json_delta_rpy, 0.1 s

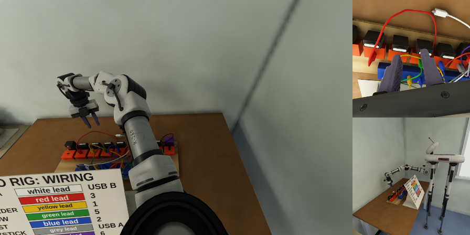R 720 403 958, -20 -9 -98, 44 -90 -1, 30. Base. Camera 250 -3 1482, 69 -3 -72, -4 -100 0

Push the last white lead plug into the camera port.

{"arm": {"position": {"x": 3.3, "y": -4.4, "z": 0.2}, "rotation": {"roll": -0.3, "pitch": 0.4, "yaw": -3.9}}}
